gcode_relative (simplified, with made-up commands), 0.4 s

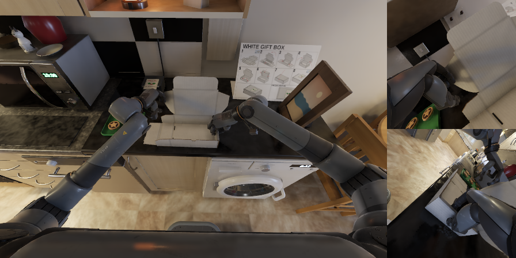R 529 -107 41, 16 5 -99, 2 100 5, 3, tips 16 40 121, 25 60 124, 6 60 123, -13 42 57. L 618 161 129, 39 -21 -90, -89 16 -43, 33, tips 17 -22 124, 26 -71 125, 6 -72 125, -13 -40 66. Base. Head 1 52. Camera 120 2 590, 61 1 -79, 1 -100 0

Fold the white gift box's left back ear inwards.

T1 G91 G1 X-0.3 Y-0.2 Z-0.1 A0.0 B0.0 C0.0 S0.0
T2 G91 G1 X-33.3 Y6.4 Z7.7 A-3.2 B5.9 C-0.5 S50.8
T2 M100 (thumb) -0.5 8.2 0.5
T2 M100 (index) 1.4 -12.1 -0.4
T2 M100 (middle) 0.0 -7.1 0.0
